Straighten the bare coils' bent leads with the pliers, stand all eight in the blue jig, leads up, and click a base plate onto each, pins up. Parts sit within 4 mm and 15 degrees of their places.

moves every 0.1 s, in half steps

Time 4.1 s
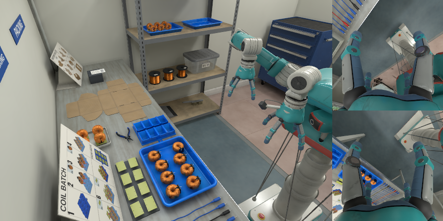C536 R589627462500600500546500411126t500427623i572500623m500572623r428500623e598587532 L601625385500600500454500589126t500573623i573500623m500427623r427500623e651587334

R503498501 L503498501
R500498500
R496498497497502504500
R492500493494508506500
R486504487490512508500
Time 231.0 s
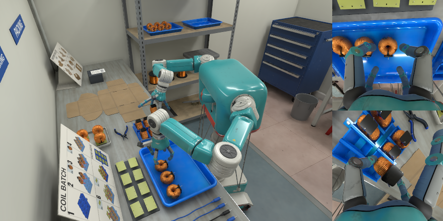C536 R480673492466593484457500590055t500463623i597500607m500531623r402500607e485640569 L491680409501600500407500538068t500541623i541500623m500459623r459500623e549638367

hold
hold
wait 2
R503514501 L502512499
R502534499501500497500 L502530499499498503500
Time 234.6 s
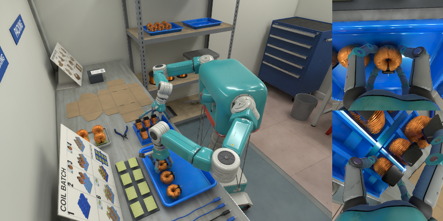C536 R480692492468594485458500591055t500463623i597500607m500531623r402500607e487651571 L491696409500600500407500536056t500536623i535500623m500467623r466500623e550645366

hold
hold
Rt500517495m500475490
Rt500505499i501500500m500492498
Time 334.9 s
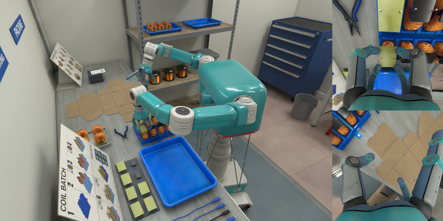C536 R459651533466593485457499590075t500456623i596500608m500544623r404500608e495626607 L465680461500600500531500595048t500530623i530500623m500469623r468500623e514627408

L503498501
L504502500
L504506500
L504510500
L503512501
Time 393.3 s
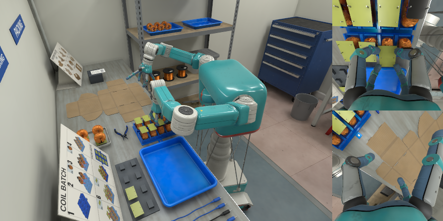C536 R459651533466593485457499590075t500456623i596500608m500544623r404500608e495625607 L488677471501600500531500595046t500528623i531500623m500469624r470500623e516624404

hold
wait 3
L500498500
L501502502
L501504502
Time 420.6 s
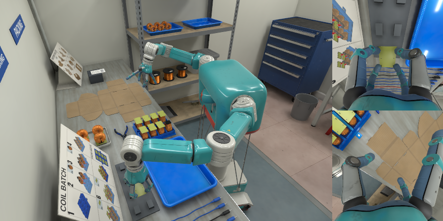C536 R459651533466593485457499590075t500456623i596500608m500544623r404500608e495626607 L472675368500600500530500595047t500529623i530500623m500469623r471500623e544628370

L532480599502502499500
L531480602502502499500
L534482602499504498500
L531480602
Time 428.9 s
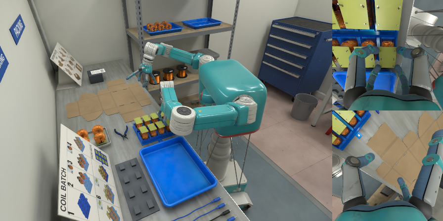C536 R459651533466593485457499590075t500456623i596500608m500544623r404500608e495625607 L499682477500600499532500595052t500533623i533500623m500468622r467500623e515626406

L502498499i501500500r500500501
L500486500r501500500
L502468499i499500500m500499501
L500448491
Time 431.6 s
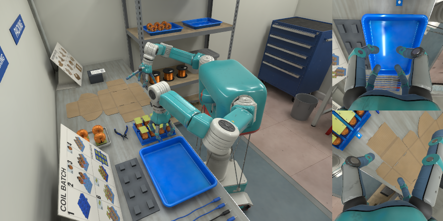C536 R459651533466593485457499590075t500456623i596500608m500544623r404500608e495626607 L493655422500600500532500595053t500534623i533500623m500467623r467500623e544617373

done
